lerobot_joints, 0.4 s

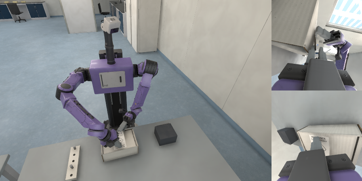R joints 102 14 66 61 -22 -72 45, 610 11 100, -3 51 -86, 10 -86 -51, 0. L joints 127 2 18 125 -55 90 52, 512 23 107, 78 -63 -7, 5 -5 100, 16. Torso joints 675. Base. Camera 1100 36 867, -79 12 -60, 15 99 0
{"right_j1.pos": 102.0, "right_j2.pos": 14.3, "right_j3.pos": 65.8, "right_j4.pos": 60.6, "right_j5.pos": -21.9, "right_j6.pos": -72.0, "right_j7.pos": 45.4, "right_grip.pos": 0, "left_j1.pos": 127.0, "left_j2.pos": 1.7, "left_j3.pos": 17.6, "left_j4.pos": 125.3, "left_j5.pos": -54.7, "left_j6.pos": 90.3, "left_j7.pos": 51.5, "left_grip.pos": 17, "t1.pos": 675.4, "forward.pos": 0.0, "left.pos": 0.0, "turn_left.pos": 0.0}

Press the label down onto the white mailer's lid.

{"right_j1.pos": 101.6, "right_j2.pos": 13.9, "right_j3.pos": 65.7, "right_j4.pos": 60.0, "right_j5.pos": -21.9, "right_j6.pos": -72.2, "right_j7.pos": 45.4, "right_grip.pos": 0, "left_j1.pos": 127.4, "left_j2.pos": 1.8, "left_j3.pos": 17.8, "left_j4.pos": 126.2, "left_j5.pos": -54.6, "left_j6.pos": 90.8, "left_j7.pos": 51.1, "left_grip.pos": 17, "t1.pos": 674.9, "forward.pos": 0.0, "left.pos": 0.0, "turn_left.pos": 0.0}
